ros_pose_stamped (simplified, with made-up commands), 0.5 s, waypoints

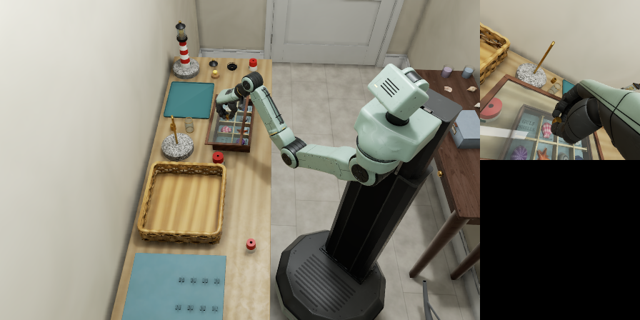R 83 -708 175, -7 1 -100, 39 -92 -3, 7, tips 21 42 148, 31 69 149, 8 67 150, -13 52 67. Base. Camera 948 297 1522, -42 -45 -79, -73 69 0
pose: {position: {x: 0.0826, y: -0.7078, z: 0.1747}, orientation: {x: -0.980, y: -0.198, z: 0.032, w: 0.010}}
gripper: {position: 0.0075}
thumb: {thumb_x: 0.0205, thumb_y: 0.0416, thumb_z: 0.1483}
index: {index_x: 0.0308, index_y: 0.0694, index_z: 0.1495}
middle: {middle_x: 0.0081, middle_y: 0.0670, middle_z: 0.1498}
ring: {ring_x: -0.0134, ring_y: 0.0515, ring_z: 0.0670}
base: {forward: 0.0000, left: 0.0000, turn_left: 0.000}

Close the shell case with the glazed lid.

pose: {position: {x: -0.0035, y: -0.7502, z: 0.1311}, orientation: {x: -0.979, y: -0.198, z: 0.036, w: 0.010}}
gripper: {position: 0.0000}
thumb: {thumb_x: 0.0204, thumb_y: 0.0537, thumb_z: 0.1445}
index: {index_x: 0.0296, index_y: 0.0642, index_z: 0.1476}
middle: {middle_x: 0.0078, middle_y: 0.0600, middle_z: 0.1467}
ring: {ring_x: -0.0134, ring_y: 0.0516, ring_z: 0.0669}
base: {forward: 0.0002, left: 0.0000, turn_left: 0.000}
